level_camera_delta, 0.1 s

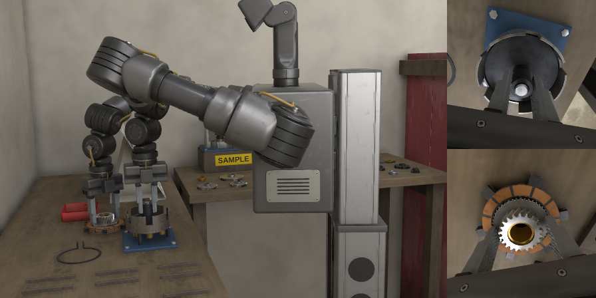R -356 435 1442, 1 100 0, 75 0 66, 62. L -212 380 1324, 0 100 0, 98 0 20, 25. Base. Camera 1293, 0 17 99, 100 3 0

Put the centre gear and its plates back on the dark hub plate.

R500500500500500500466 L501499501500500500475 B500500500
